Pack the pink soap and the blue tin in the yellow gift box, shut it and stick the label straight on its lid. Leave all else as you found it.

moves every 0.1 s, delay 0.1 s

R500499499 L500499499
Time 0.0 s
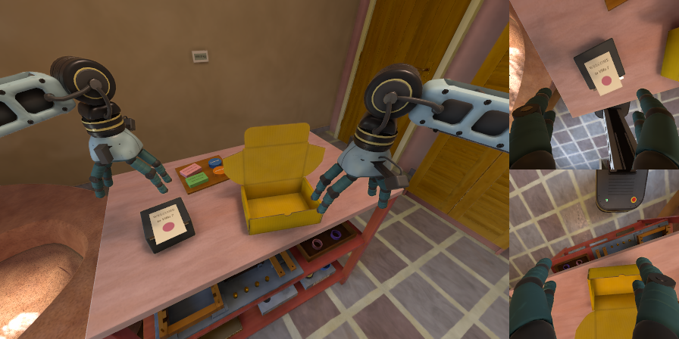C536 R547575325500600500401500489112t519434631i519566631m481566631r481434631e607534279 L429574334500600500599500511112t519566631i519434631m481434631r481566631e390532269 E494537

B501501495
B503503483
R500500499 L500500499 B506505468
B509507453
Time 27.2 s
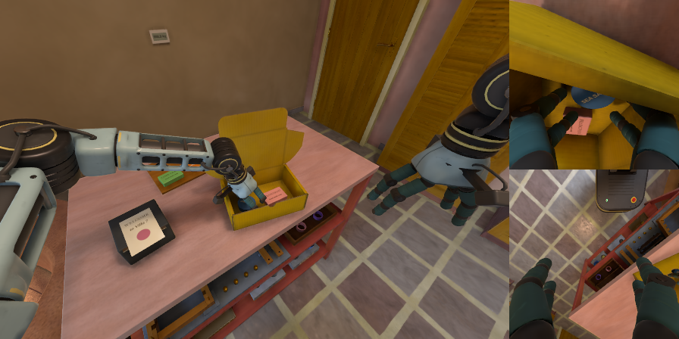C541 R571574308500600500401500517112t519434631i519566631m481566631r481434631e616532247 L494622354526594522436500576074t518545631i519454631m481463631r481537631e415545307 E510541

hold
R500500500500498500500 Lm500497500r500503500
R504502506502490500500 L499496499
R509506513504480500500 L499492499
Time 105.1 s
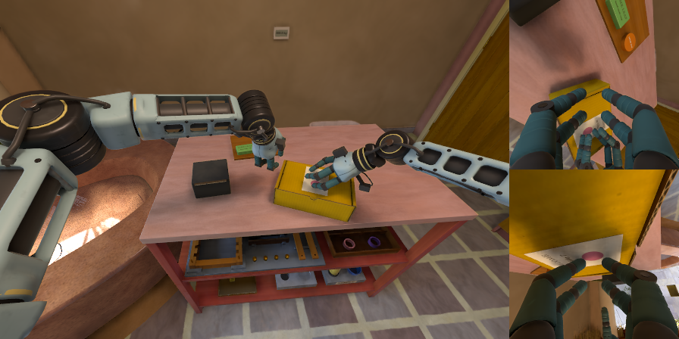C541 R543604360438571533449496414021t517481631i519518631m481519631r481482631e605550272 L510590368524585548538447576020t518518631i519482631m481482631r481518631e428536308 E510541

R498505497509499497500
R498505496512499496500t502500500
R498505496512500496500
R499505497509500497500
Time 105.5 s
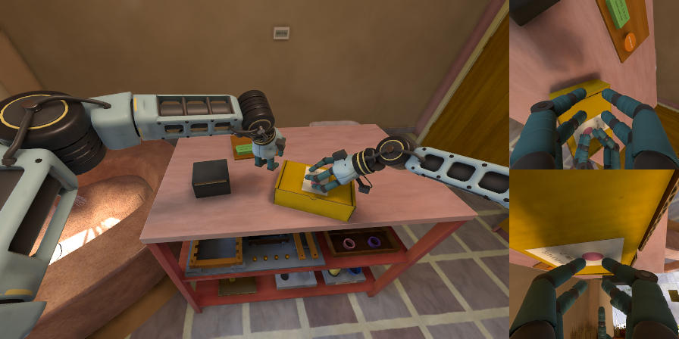C541 R543604360440569541449507414020t519481631i519517630m481519631r481482631e607549269 L510590368524585548538447576020t518518631i519482631m481482631r481518631e428536309 E510541

hold
Rt499500500i500502502
Ri500503502
hold
Ri500503502
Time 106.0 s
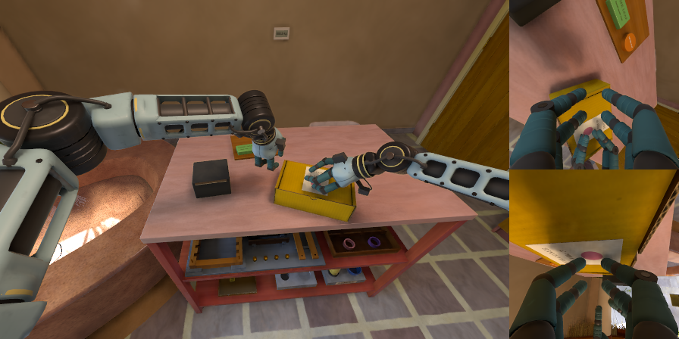C541 R543604359441568544449511415019t518481631i519517630m481519631r481482631e608549269 L510590368524585548538447576020t518518631i519482631m481482631r481518631e428536309 E510541

Ri500504502
hold
Ri500504503 L501500501
Ri500505503
hold
R500506501
hold
Ri500506503
Rt500497500i500510502m500503500r500496500 Lt500504501i500496501m500496500r500504500
R500501501t500485500i500524501m500515500r500484500 L497494501t500516501i500484501m500484500r500516500
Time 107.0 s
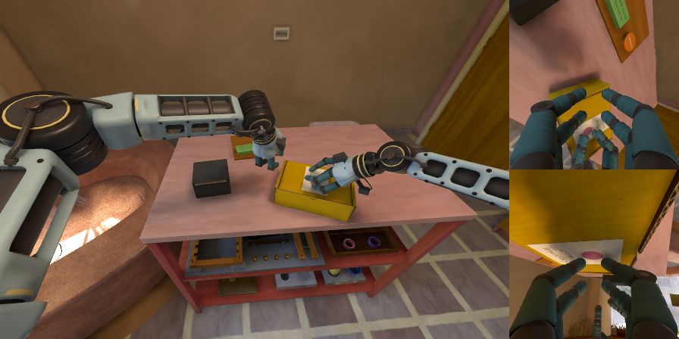C541 R543603359441568544449511415020t518481631i519517631m481519631r481482631e608549269 L511590368524585548538447576020t518518631i519482631m481482631r481518631e429536309 E510541

R500493500t500473500i500540498m500527500r500473500 L493486503t500527500i500473500m500473500r500527500
R501478499t500470500i500553495m500531500r500469500 L487474504t500530500i500469500m500469500r500531500
R504461496i500550491r500477499 L482464504t500521499i500477499r500523499
R518453491i500517497m500513499 L484468502m500487499
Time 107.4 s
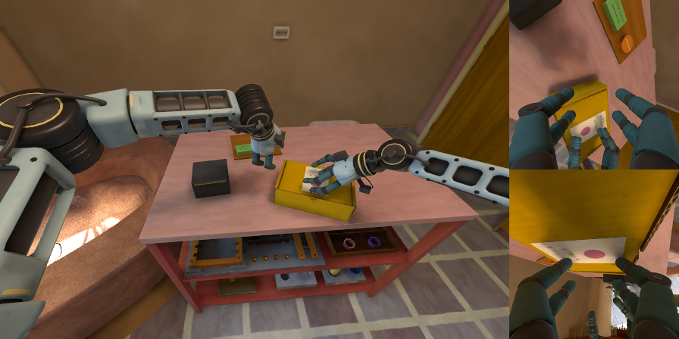C541 R543600359441568544449511414086t518453632i519556630m481544632r481456632e608546266 L508585369524585547538447576075t518546632i519456632m481455632r481544632e426534306 E510541

R535456486i500493502
R551465482i500484505
R560472480
R564478478e519501465
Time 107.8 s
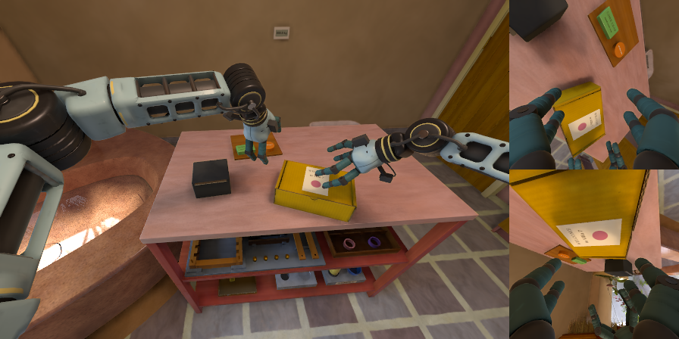C541 R554587355442568544449512415094t518448631i519558630m481553631r481447631e615545258 L505579370524585547538447576089t518552631i519447631m481447631r481553631e424533306 E510541

R565480477
R562484477i500498500
R558486478
R543491484
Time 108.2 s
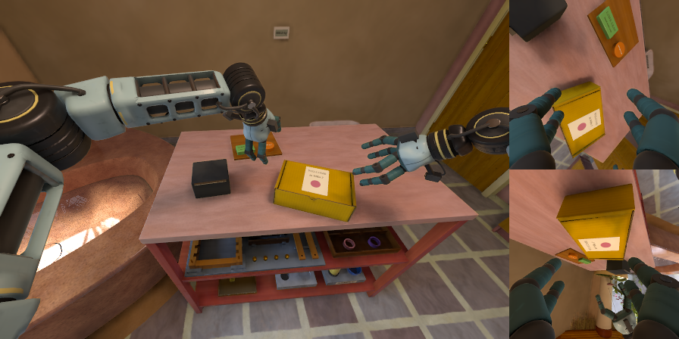C541 R572581349442568545449512415090t518447631i519554631m481553631r481447631e619545249 L505579370524585547538447576089t518553631i519447631m481447631r481553631e424533306 E510541

R525495490
hold
hold
R500499499 L498499499
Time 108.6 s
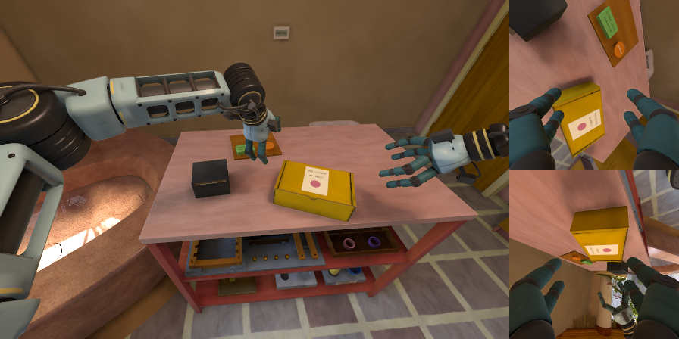C541 R583579345441568544450512415089t518447631i519553631m481553631r481447631e621546244 L505579370524585547538447576089t518553631i519447631m481447631r481553631e424533306 E510541

hold
hold
hold
L498499498
hold
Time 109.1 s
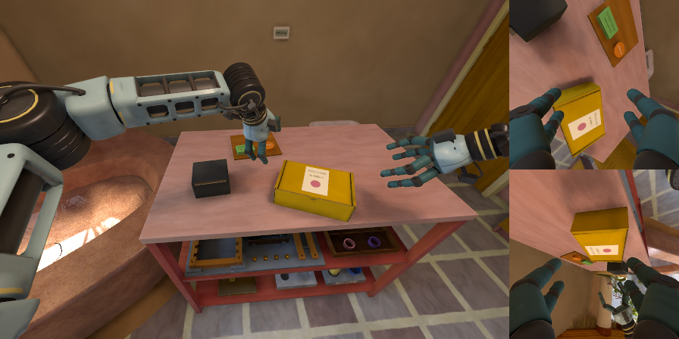C541 R584579345441568544449512415089t518447631i519553631m481553631r481447631e621546244 L505579370524585547538447576089t518553631i519447631m481447631r481553631e424533306 E510541

hold
L498499499
hold
hold
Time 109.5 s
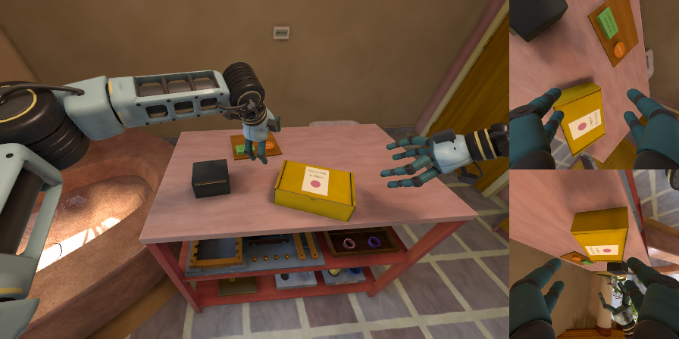C541 R584579345441568544449512415089t518447631i519553631m481553631r481447631e621546244 L505579369524585547538447576089t518553631i519447631m481447631r481553631e424533306 E510541

hold
hold
hold
hold
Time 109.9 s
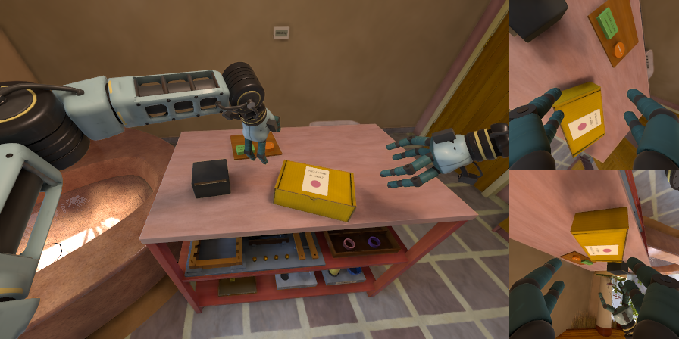C541 R584579345441568544449512415089t518447631i519553631m481553631r481447631e621546244 L504579369524585547538447576089t518553631i519447631m481447631r481553631e424533306 E510541

done
